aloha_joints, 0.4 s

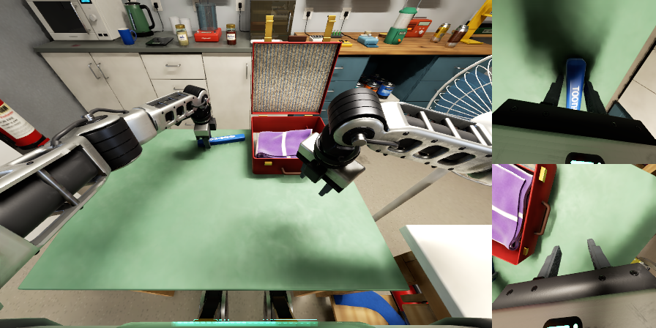R joints 71 47 -72 132 -109 105 134, 351 -167 136, 18 -9 -98, -80 -59 -9, 50. L joints 74 8 -79 31 -109 73 115, 641 156 19, 16 1 -99, 99 3 16, 39. Torso joints 398. Base. Head 0 49. Camera 118 0 468, 66 0 -75, 0 -100 0
[1.299, 0.141, -1.384, 0.536, -1.904, 1.267, 2.011, 0.36, 1.236, 0.817, -1.256, 2.306, -1.895, 1.834, 2.335, 0.46, 0.398, 0.000, 0.000, 0.000, -0.001, 0.849]

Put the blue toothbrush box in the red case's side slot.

[1.291, 0.164, -1.376, 0.583, -1.868, 1.370, 2.053, 0.36, 1.237, 0.817, -1.256, 2.306, -1.895, 1.835, 2.336, 0.46, 0.398, 0.000, 0.000, 0.000, -0.001, 0.849]
